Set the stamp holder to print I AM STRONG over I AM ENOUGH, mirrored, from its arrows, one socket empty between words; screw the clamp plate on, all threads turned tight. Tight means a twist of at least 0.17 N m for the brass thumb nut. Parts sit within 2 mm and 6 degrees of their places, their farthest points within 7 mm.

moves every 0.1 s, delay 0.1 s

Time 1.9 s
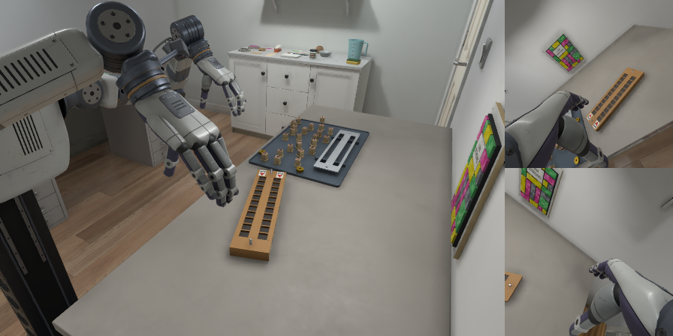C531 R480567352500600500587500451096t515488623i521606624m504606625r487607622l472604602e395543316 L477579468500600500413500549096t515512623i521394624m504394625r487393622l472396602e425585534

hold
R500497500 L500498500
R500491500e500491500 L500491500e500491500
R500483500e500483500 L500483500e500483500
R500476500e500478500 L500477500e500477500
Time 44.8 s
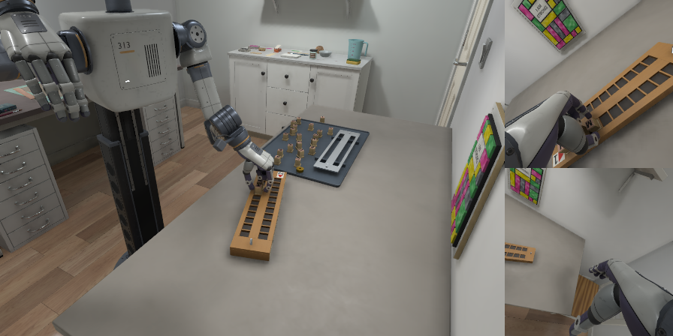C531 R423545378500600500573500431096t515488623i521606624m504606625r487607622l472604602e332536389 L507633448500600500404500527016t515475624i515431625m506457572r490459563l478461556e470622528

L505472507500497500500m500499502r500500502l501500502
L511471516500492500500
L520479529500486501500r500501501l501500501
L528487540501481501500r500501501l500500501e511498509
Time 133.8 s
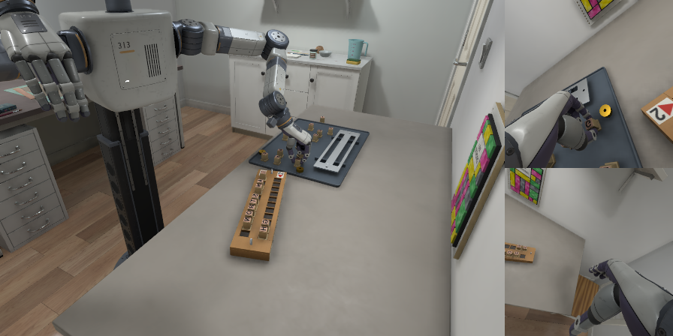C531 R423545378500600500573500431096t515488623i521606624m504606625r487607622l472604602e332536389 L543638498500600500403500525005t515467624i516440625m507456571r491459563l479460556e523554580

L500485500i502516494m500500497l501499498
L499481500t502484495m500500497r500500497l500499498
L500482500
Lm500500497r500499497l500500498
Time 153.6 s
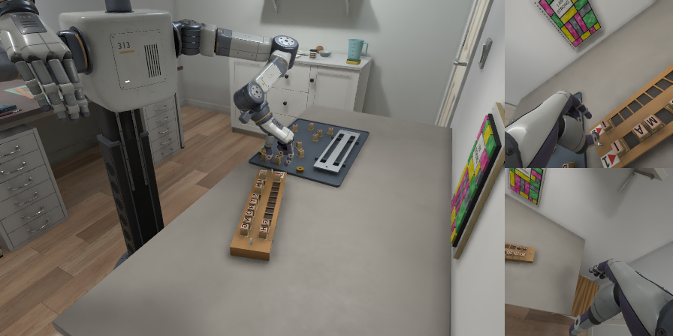C531 R423545378500600500573500431096t515488623i521606624m504606625r487607622l472604602e332536389 L524621472501600500406501534017t515475624i516431625m506456573r490459565l479460559e529553557

L513494555500522501500l500501501
L514498559500524500500
L514500559500524500500
L514500559500524500500
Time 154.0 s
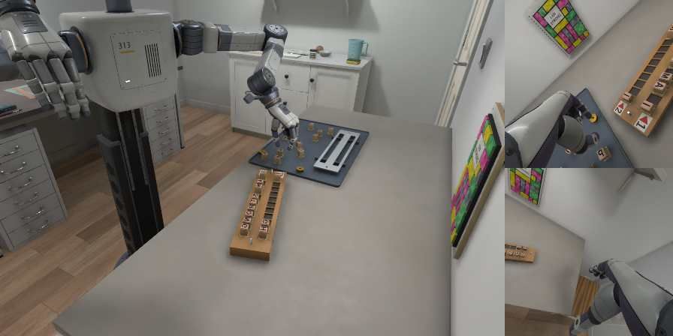C531 R423545378500600500573500431096t515488623i521606624m504606625r487607622l472604602e332536389 L530619497500600500422500563017t515475624i516431625m506456574r490459566l478461560e518547592

L513500556500523500500
L513501551500522500500
L512501547500520500500
L512500544500518500500
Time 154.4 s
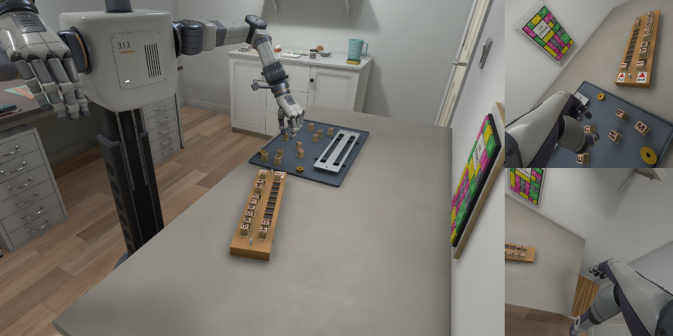C531 R423545378500600500573500431096t515488623i521606624m504606625r487607622l472604602e332536389 L535620519500600500446500584017t515475624i516431625m506456574r490459566l478461560e499542613

L511500541500518500500
L510500540500518500500
L510500541500517500500
L510500542500518500500
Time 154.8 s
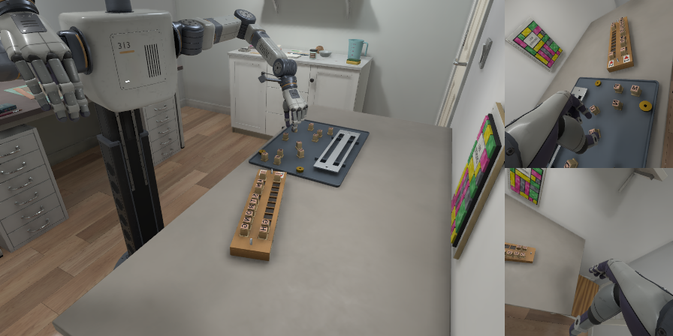C531 R423545378500600500573500431096t515488623i521606624m504606625r487607622l472604602e332536389 L540619537500600500468500595017t515475624i516431625m506456574r490459566l478461560e489539620

L511500548500521500500
L513500555500524500500
L514501558500525500500e496510503
L513503555500524500500e503510500
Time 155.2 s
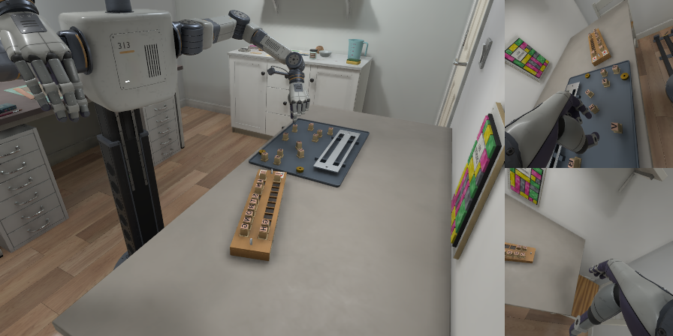C531 R423545378500600500573500431096t515488623i521606624m504606625r487607622l472604602e332536389 L545619560500600500501500600017t515475624i516431625m506456574r490459566l478461560e485541623

L511509547500521500500
L509516537501516500500
L506521521501510500500
L503522510501505500500
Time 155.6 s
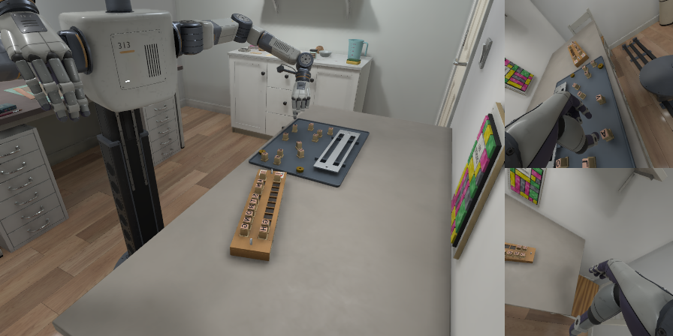C531 R423545378500600500573500431096t515488623i521606624m504606625r487607622l472604602e332536389 L549625576500600499524501597017t515475624i516431625m506456574r490459566l478461560e489543620

L501516503501502500500
L500510502
hold
hold
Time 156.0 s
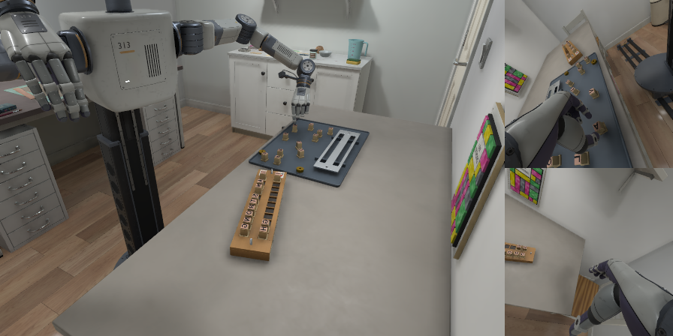C531 R423545378500600500573500431096t515488623i521606624m504606625r487607622l472604602e332536389 L549630577500600500526500597017t515475624i516431625m506456574r490459566l478461560e491544619

hold
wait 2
L499505499
L499511499500499500500
L500514499
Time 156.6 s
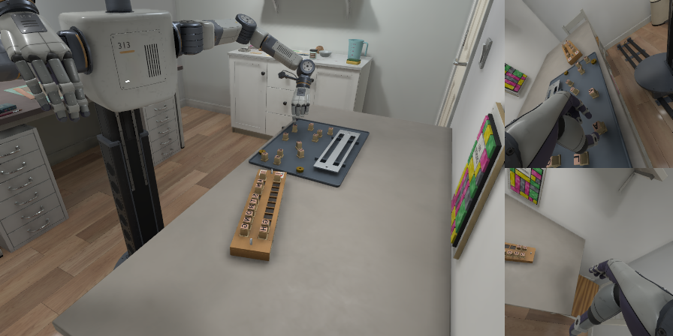C531 R423545378500600500573500431096t515488623i521606624m504606625r487607622l472604602e332536389 L549632576500600500525500597017t515475624i516431625m506456574r490459566l478461560e492544618

L500515500
L500513500
L500509500
L500505500
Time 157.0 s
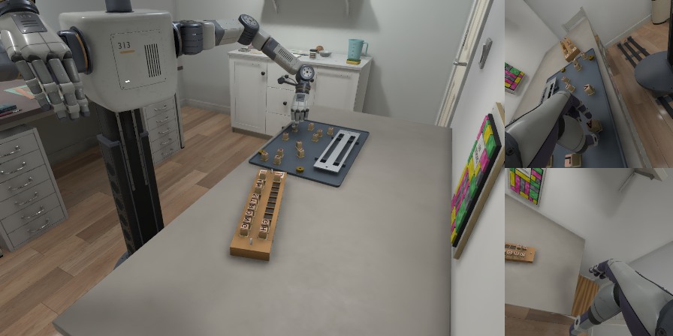C531 R423545378500600500573500431096t515488623i521606624m504606625r487607622l472604602e332536389 L549637576500600500525500597017t515475624i516431625m506456574r490459566l478461560e495544617

hold
hold
Lt500496500i499504500
hold
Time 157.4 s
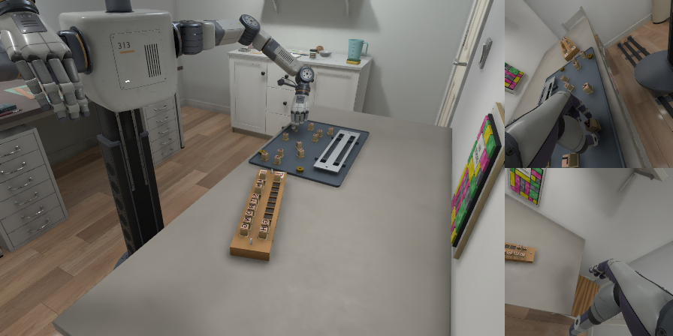C531 R423545378500600500573500431096t515488623i521606624m504606625r487607622l472604602e332536389 L549638576500600500525500597015t515474624i515432625m506456574r490459566l478461560e495544616

Lt500496500i499504500
Lt500496500i500505500
hold
Lt500497500i501505500
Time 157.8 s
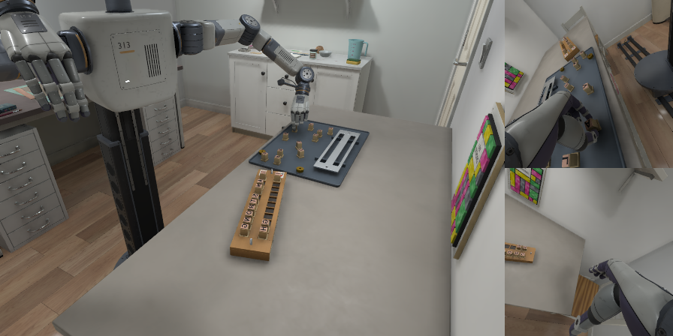C531 R423545378500600500573500431096t515488623i521606624m504606625r487607622l472604602e332536389 L549638576500600500525500597008t515469624i515437625m506456574r490459566l478461560e495544616

Lt500496500i501505500
Lt501497499i501504499r500500499
Lt501490497i501510496m500500497r500500497l501499498
Lt501484495i502515494
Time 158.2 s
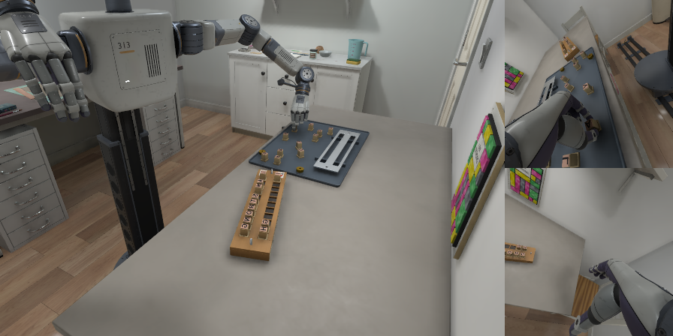C531 R423545378500600500573500431096t515488623i521606624m504606625r487607622l472604602e332536389 L549638576500600500525500597006t515468624i516439625m506456573r490459565l478461559e495544616

L500499500t501483494i502515494m500500497r500500497l501499497
L500494500i503515495m500500497r500500497
L500488500t502483495m500500497l501500498
L500483500t502484495m500500497r500500497l500500498
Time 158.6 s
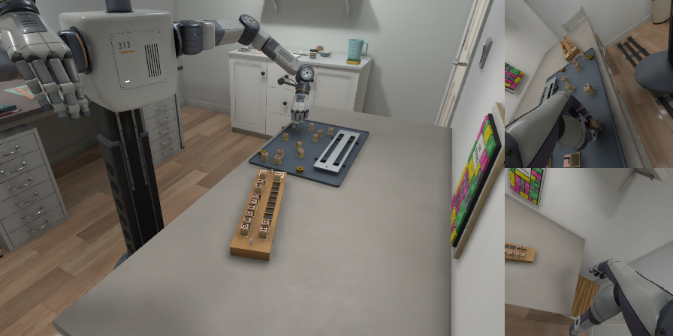C531 R423545378500600500573500431096t515488623i521606624m504606625r487607622l472604602e332536389 L549636576500600500525500597005t515467624i517439625m506456569r490459562l479460556e494544617

L500480500i502516494m500500497l500500498
L500487500
L500495500m500500497r500499497l500499498
hold
